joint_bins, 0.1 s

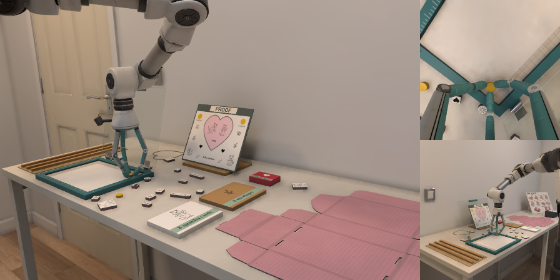R joints 51 85 -86 113 -109 59 -109, 305 -397 22, 0 0 -100, 79 -62 0, 16, tips 0 -13 200, 13 8 199, -12 7 200. Torso joints 497. Base. Camera -866 -535 394, 97 -10 -23, -11 -99 -4

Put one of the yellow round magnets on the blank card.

128 128 128 128 128 128 128 25 128 128 128 129 129 128 127 129 128 128 128 128 128
